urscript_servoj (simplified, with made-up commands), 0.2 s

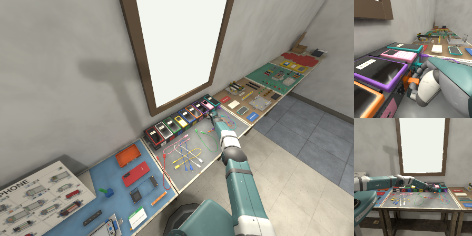R joints -44 91 32 3 56, 641 615 20, -2 68 -73, 100 5 1, 2, tips 15 36 105, 18 61 110, 7 45 63. Torso joints 698. Base. Head 52 50. Camera -11 233 825, 39 51 -77, 79 -62 0
servoj([-0.7722, 1.5813, 0.5539, 0.0532, 0.9822])
rq_move(250)
set_thumb([0.015, 0.036, 0.105])
set_index([0.018, 0.061, 0.110])
set_middle([0.007, 0.045, 0.063])
set_torso([0.698])
set_base([0.000, 0.000, 0.0000])
set_head([0.9080, 0.8726])

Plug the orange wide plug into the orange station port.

servoj([-0.7783, 1.5819, 0.5493, 0.0522, 0.9765])
rq_move(255)
set_thumb([0.021, 0.060, 0.088])
set_index([0.024, 0.034, 0.089])
set_base([0.000, 0.000, 0.0009])
